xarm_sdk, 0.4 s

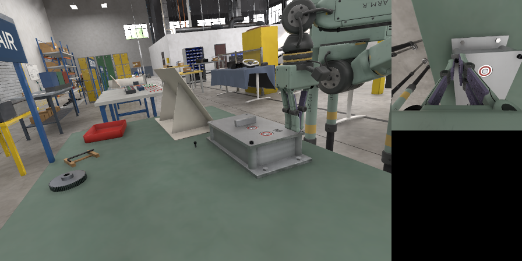R 536 -2 955, 0 0 -100, 90 -43 0, 8. Base. Camera 1068 248 1139, -60 -74 -30, -75 65 -12
arm.set_servo_cartesian([536.3, -2.1, 955.1, 179.8, 0.1, 64.6])
arm.set_gripper_position(58)
base.move(0.0, 0.0, 0.0)

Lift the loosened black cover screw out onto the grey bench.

arm.set_servo_cartesian([538.4, -2.7, 958.2, 179.9, 0.2, 84.4])
arm.set_gripper_position(0)
